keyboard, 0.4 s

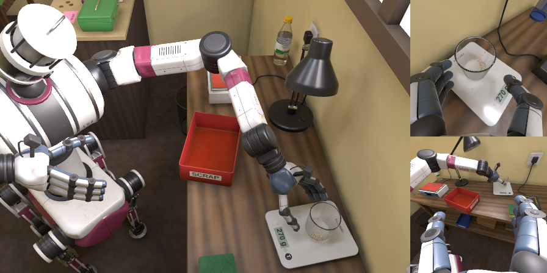R -249 574 424, 87 36 34, 36 1 -93, 126, tips 0 -75 145, 23 74 147, 0 74 147, -23 74 147. L 273 787 427, 57 65 -50, -66 1 -75, 98, tips 0 58 145, 23 -57 147, 0 -57 147, -23 -57 147. Camera 881, 0 75 66, 100 0 0

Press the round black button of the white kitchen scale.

L> a66 r8 s29 k4 e2 j3 z2
